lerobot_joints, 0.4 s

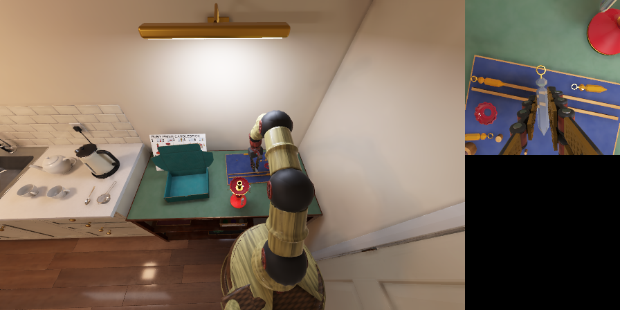R joints 21 37 37 70 -6 46 -13, 578 -237 140, -19 -1 -98, 7 100 -2, 16. Torso joints 414. Base. Camera 50 158 1080, 58 -24 -78, -38 -93 0
{"j1.pos": 21.4, "j2.pos": 36.9, "j3.pos": 36.9, "j4.pos": 70.2, "j5.pos": -6.2, "j6.pos": 45.7, "j7.pos": -12.6, "grip.pos": 12, "t1.pos": 414.1, "forward.pos": 0.0, "left.pos": 0.0, "turn_left.pos": 0.0}

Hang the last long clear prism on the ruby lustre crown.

{"j1.pos": 11.7, "j2.pos": 36.4, "j3.pos": 32.2, "j4.pos": 70.0, "j5.pos": -13.4, "j6.pos": 64.7, "j7.pos": -16.2, "grip.pos": 0, "t1.pos": 414.0, "forward.pos": 0.0, "left.pos": -0.1, "turn_left.pos": 0.0}
